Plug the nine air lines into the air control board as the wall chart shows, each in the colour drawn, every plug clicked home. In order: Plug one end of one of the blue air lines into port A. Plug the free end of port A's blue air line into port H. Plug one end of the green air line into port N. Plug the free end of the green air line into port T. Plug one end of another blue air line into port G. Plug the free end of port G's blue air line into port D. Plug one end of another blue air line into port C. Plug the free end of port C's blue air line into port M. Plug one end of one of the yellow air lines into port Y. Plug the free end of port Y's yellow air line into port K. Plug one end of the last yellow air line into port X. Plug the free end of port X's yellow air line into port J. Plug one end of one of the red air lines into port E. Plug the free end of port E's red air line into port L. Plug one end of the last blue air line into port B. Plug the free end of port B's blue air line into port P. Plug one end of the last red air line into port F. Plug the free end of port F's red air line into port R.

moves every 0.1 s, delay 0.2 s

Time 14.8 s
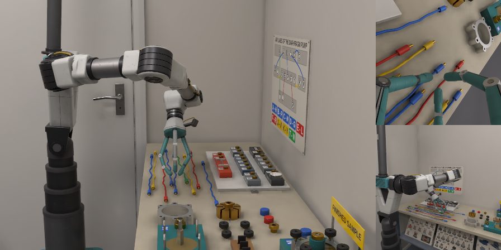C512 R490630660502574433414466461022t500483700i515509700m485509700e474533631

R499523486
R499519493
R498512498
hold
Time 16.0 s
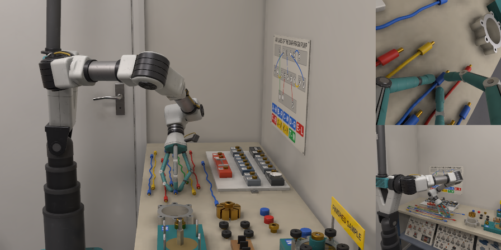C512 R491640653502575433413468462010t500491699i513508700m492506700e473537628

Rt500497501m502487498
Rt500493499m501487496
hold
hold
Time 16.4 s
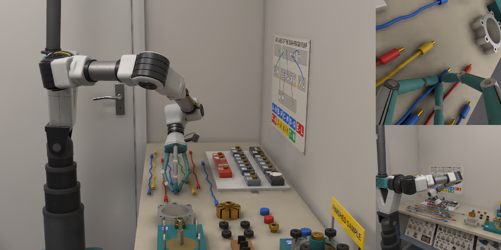C512 R490640653502574433413468462006t500492701i512507699m494504701e473537628

hold
hold
Rt500498501i498499500m501501500
Ri496498500
Ri499500500
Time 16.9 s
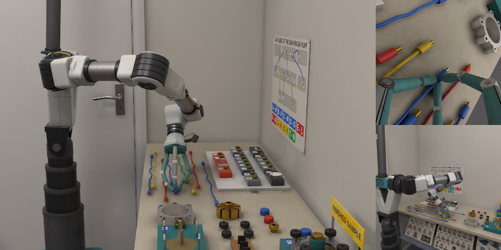C512 R490640652501574433413467462007t500490699i511507699m494502699e472537628

Rt500504498i491494496m510494496
R498503500t500504499
R498494502
R499482505
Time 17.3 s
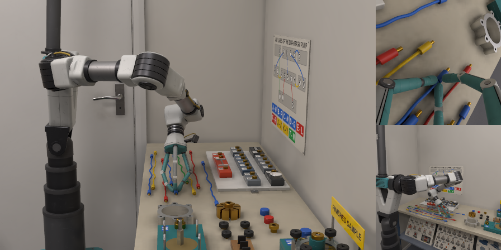C512 R490640652501574433413467462006t500492698i511507699m494504699e473537628

R503469512503501499500
R510460520505502497500
R521461529510504494500i496498499
R533468536514506491500
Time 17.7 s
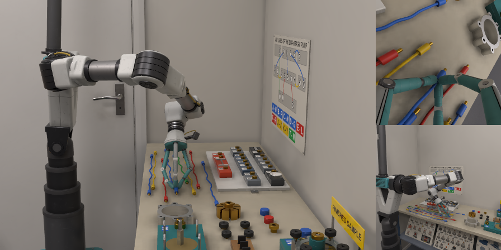C512 R491634654501576435413468462001t500491699i505503697m494503699e472533627

R541475541518508489500
R544480543520509488500
R546483543521510488500e499497499
R547484543521510488500e500499500
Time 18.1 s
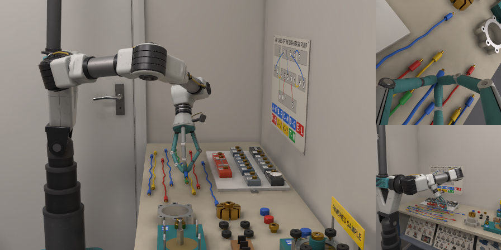C512 R502625667505585448408483464001t500491699i505503697m494503699e471529627

R547484543522510489500e501500502
R547485543522511490500
R546485543522511491500
R546486543522511491500
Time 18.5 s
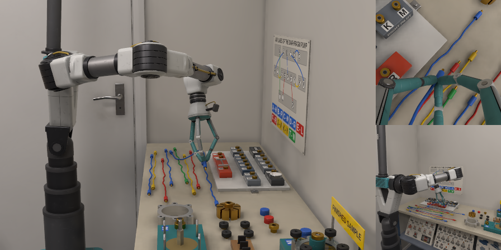C512 R519620683511594469403503474001t500491699i505503697m494503699e472529629

R546486543523511491500
R547486542523511492500
R546486542523511493500
R547486542524511494500
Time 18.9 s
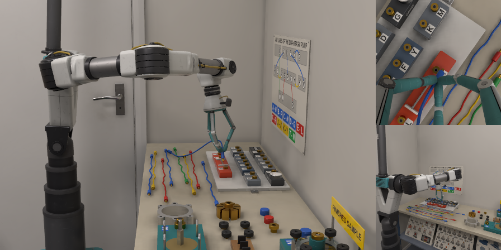C512 R535616699518598492402517490001t500491699i505502697m494504699e474532632

R546487543524511495500
R546487542524511495500
R547489543524510496500t500506498i496498499m511493496
R546492542523510497500t500507498i494497498m512492495
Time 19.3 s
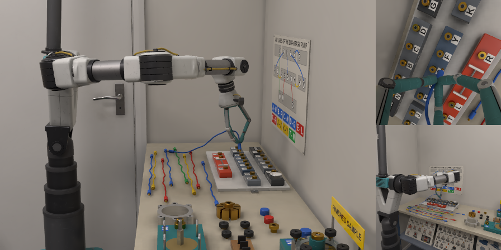C512 R552612714524596516403523509001t500491699i505502697m494504699e477538636

R542501536520508497500t500506498i495498499m511493496
R536511529516507498500t500505498i496498499m510494496
R526520519510504498500
R517523511t500506498
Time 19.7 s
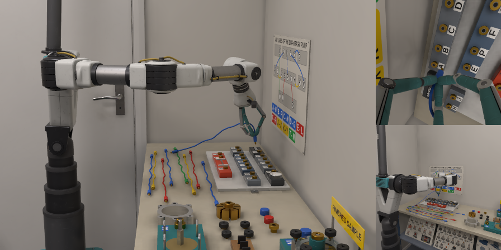C512 R568610729529589536405521525001t500491699i505502697m495503700e480546644

R508517505
hold
hold
hold
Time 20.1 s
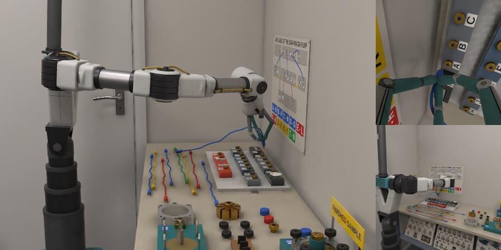C512 R574617733531586541406520528001t500491699i505502697m495503700e481551648

hold
R499503500500500504500
R500506499501500508500
R500508500501500510500
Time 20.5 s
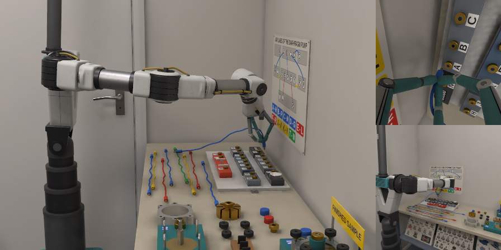C512 R574617733531586541406520528001t500491699i505502697m495503700e481551649

R499508500501500510500
R499506501
R499504503
R499503504
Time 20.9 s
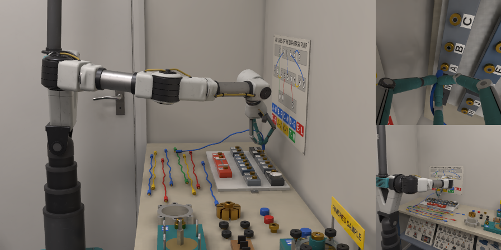C512 R574620733521588542405510528001t500491699i505502697m495503700e482553655

R499503504
R498504503
R498505501
hold
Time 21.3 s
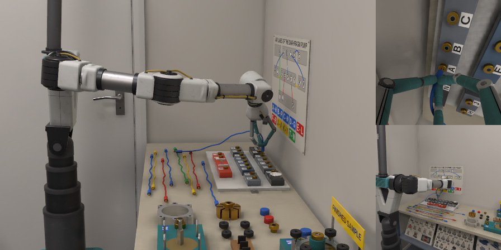C512 R574622734520588542404508529001t500491699i504502697m495503700e483554656

hold
hold
R499504502493500502500
R499504503487501504500
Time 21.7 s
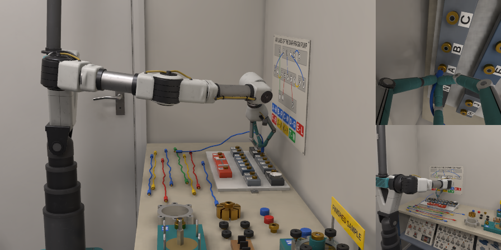C512 R574622734520588542405508529001t500491699i504502697m495503700e483554656

R500504505483501505500
R501503506481501506500
R501504505480500506500
R500504504481500505500
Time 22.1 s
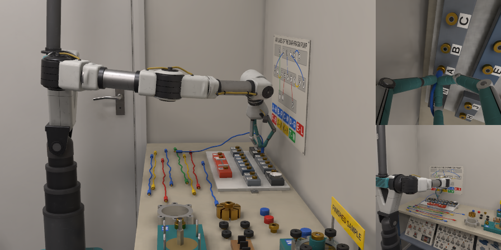C512 R574623734517594531404508528001t500491699i504502697m494504700e485550669

R499504502486500504500
R498504499491501502500
hold
R498505497
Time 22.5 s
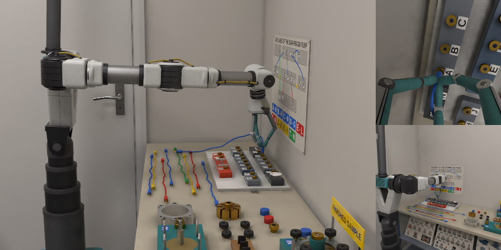C512 R574623735512598514404508526001t500491699i504502697m494504699e484548688

hold
hold
hold
R497508496
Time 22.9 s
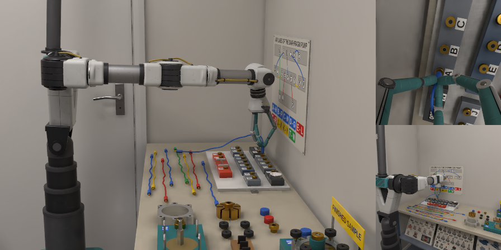C512 R574623735512599512404508527001t500491699i504502697m494504699e484547689

R497510496
R497512496m511493496
R497514498t500507498i495498498m512492495
R497515498t500508497i494497497m514491494
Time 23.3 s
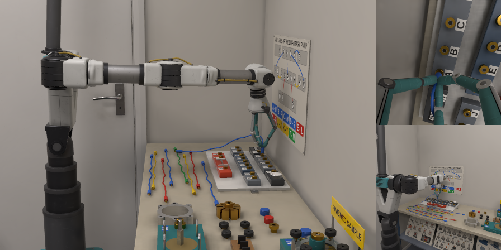C512 R574623734512599512404508527001t500491698i504502697m494504699e484548688

Rt500509497i492496497m515490494
R497508499t500510497i491495497m517489493
R498505499t500511497i490494496m518488492
R498502499t500512496i488494495m519487491
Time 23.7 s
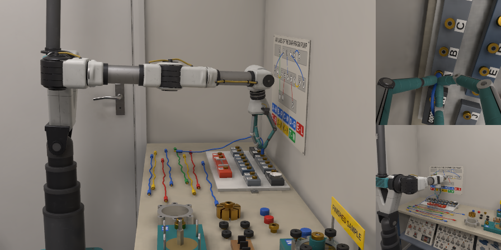C512 R574624734512599512404509527001t500492698i504502697m494505699e484548688

R498498499t500513495i487493494m521487490
R498497499t500514495i486492494m522486490
R497496499t500515495i484491493m523485489
Rt500516494i483490492m525484488
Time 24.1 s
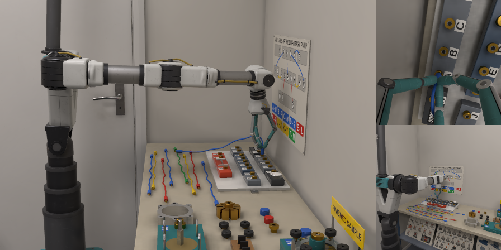C512 R574624734511599511404508527000t500492698i504502697m494505700e484548688

Rt500517493i483490491m526483486
Rt500518493i482489491m527483486
Rt500519492i481489490m528482485
Rt500520492i479488489m529481484
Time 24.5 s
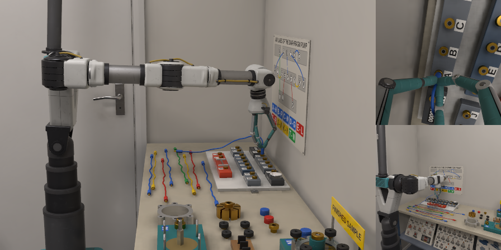C512 R574624734511599511404508527000t500492698i502501697m495505700e484547688

Rt500521491i478487488m530480483
Rt500522490i477486487m531480481
Rt500523490i476486486m533479481
Rt500524489i475485485m534478479
Rt500524489i474484484m535478478e500497504
Rt500525489i472484484m536477478
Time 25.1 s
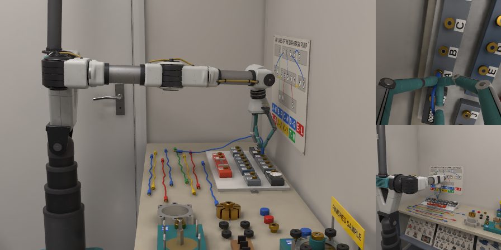C512 R574624734511599511404508527000t500494697i502501696m496505700e484547687

Rt500526488i471483483m537477477
Ri472484483m536477477e500498504
R499498498t500515493i484490491m523485486
R498499498t500499500i502501500m502497496
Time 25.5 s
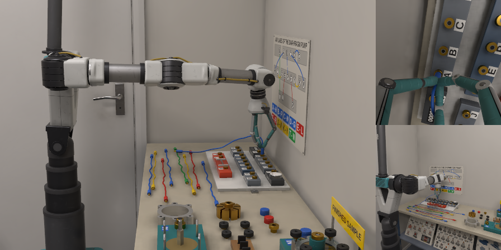C512 R574624734511599511404508527000t500494697i502501696m496504700e484546687

Rt500490502i512507503m490504500
R497497497t500489502i514508503m489504500
R492493494t500490502m490504501
R485488490500498500500t500497501i503502501m493503501
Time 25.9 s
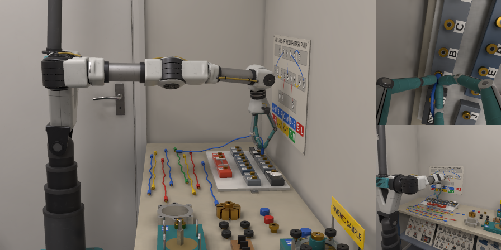C512 R574624733511599511404508527016t500485699i512507699m488507699e485545686

R479480486500492501500t500501500m496501500
R476472485499484502500i499499500m500499500e500475468
R476465488499475504500m503499500e498478480
R476462493498468505500e498481493
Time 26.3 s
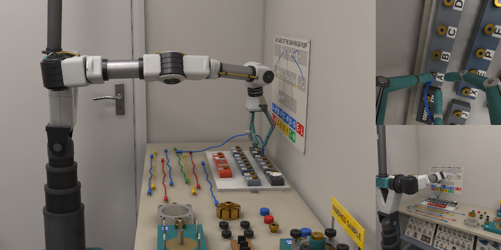C512 R569619729510599511402508519024t500483700i515509700m482510700e485537674

R475462498499463506500
R472466502500461506500
R469471506501461506500
R465476508502461506500
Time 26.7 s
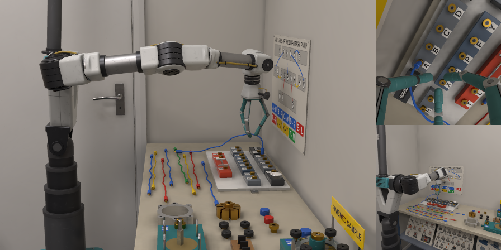C512 R560606728500599512402502479022t500483699i515509699m485509700e484530671

R462481511503461506500
R460483513505460506500
R458486515506460506500
R457488516507461506500
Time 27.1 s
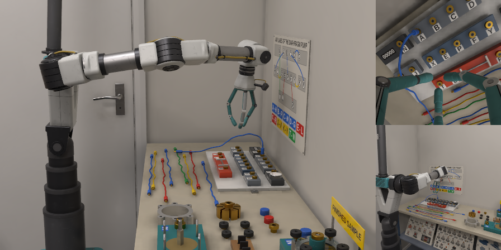C512 R548600731488598512422498438022t500483699i515509699m485509700e483527669

R457489516508462506500
R458491517509462506500
R460494518511462506500
R463498520512462506500
